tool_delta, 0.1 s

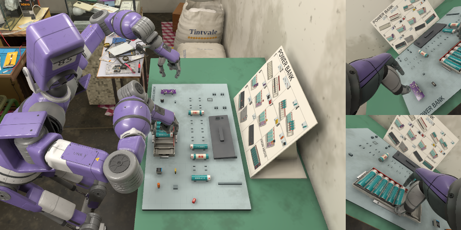R -39 866 841, -1 100 0, 100 1 -1, 44, tips 15 8 125, 15 88 125, 6 45 63, -10 42 56. L -18 799 1109, 0 100 0, -98 0 18, 23, tips 15 -20 125, 15 -73 126, 6 -44 74, -10 -40 67. Base. Camera 911, -1 68 73, 100 1 0

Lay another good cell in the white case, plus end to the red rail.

R499501492499500499490t500508500i500491500m500499510r500498509 L500500500500500500501t500500500i500500499m500500500r500500500 B500500500
